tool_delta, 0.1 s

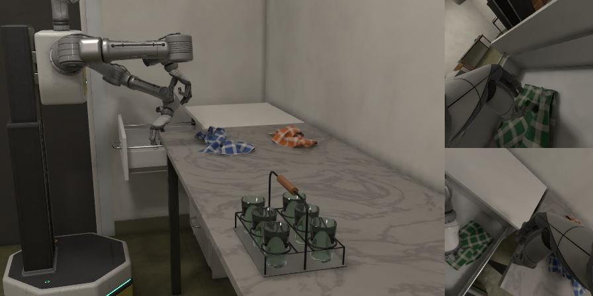R -208 386 2249, -23 97 -7, 93 24 29, 29, tips 15 28 134, 26 74 135, 7 74 136, -11 43 71. L -323 634 2393, 4 100 -8, 50 6 86, 31, tips 15 -27 134, 26 -74 135, 7 -74 135, -11 -43 71. Base. Camera 1319, 0 26 96, 100 0 0

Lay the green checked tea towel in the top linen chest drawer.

R500500500t500500500i500500501m500499500r500500500 L500497513500497515499t500501500i500501500m500501500r500500500 B500500500
